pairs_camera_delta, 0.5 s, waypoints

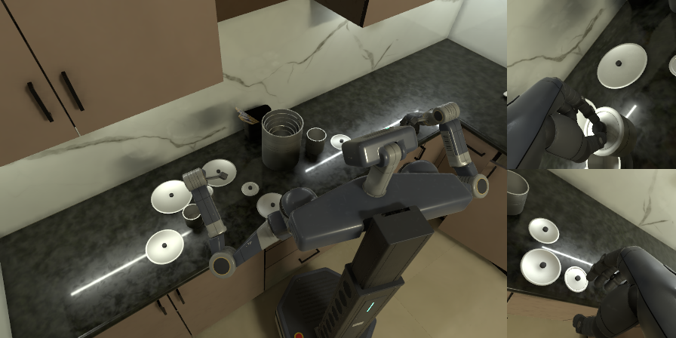R 668 -153 1472, 2 65 76, -26 -73 63, 48, tips 15 15 124, 21 79 125, 4 79 125, -13 80 122, -27 81 109. L -205 84 1398, 2 65 76, 19 75 -64, 6, tips 18 -32 124, 18 -60 126, 7 -45 63, -10 -43 56, -22 -42 51. Base. Camera 1321, -2 -64 -77

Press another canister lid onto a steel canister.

R: position x=+0 y=+0 z=+0 grip=+1 thumb thumb_x=+0 thumb_y=+0 thumb_z=+0 index index_x=+0 index_y=+0 index_z=+0 middle middle_x=+0 middle_y=+0 middle_z=+0 ring ring_x=+0 ring_y=+0 ring_z=+0 little little_x=+0 little_y=-1 little_z=+0 | L: position x=-62 y=+47 z=+15 rotation rx=+0.3 ry=-0.7 rz=-0.6 grip=-6 thumb thumb_x=+3 thumb_y=-23 thumb_z=-9 index index_x=+1 index_y=+23 index_z=-10 middle middle_x=+0 middle_y=+1 middle_z=+1 ring ring_x=+0 ring_y=+0 ring_z=+0 little little_x=+0 little_y=+0 little_z=+0 | base forward=+0 left=+0 turn_left=+0.0
